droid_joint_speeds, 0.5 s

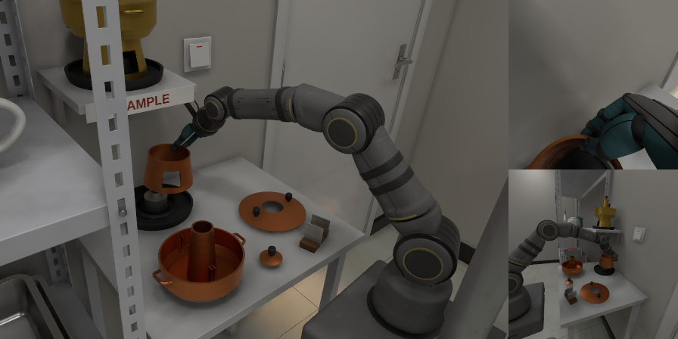R joints -17 35 -12 72 -2 33 90, 684 104 946, 44 57 -69, 50 -80 -33, 0, tips 11 34 104, 18 43 104, 4 50 105. Torso joints 441. Base. Camera -100 656 1427, 59 -64 -49, -71 -70 7

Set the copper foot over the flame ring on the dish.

[0.33, 0.39, 0.51, -0.41, 0.21, 0.03, -0.83, 1.00, 0.000, 0.000, 0.000, 0.000, 0.000, 0.000, 0.000, 0.000, 0.000, 0.000, 0.000, 0.000, 0.000]
